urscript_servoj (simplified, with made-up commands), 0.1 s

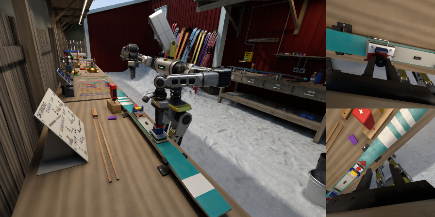R joints 107 45 -79 132 -66 99 120, 284 -138 293, 0 0 -100, -52 -86 0, 49. L joints 34 94 -39 123 -90 84 -151, 313 392 159, 0 0 -100, -3 -100 0, 28. Torso joints 451. Base. Camera 653 1053 515, -45 -82 -36, -89 46 6
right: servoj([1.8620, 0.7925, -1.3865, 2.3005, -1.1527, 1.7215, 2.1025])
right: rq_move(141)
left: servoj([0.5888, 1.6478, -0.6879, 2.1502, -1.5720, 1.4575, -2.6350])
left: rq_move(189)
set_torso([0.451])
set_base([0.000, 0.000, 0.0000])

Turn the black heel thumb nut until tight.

right: servoj([1.8619, 0.7913, -1.3868, 2.2993, -1.1529, 1.7219, 2.1025])
left: servoj([0.5839, 1.6492, -0.6832, 2.1483, -1.5719, 1.4558, -2.9689])
left: rq_move(255)
set_base([0.000, 0.000, 0.0004])
